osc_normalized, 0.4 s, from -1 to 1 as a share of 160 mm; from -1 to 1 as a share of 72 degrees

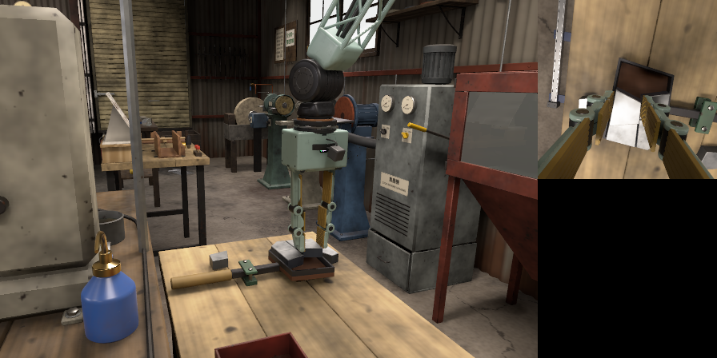R 787 364 83, 0 0 -100, -4 100 0, 43. Base. Camera 52 735 413, 91 -34 -23, -34 -94 1

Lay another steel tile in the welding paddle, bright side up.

[0.003, 0.000, -0.053, 0.000, 0.000, 0.000, 0.64, 0.000, 0.000, 0.000]
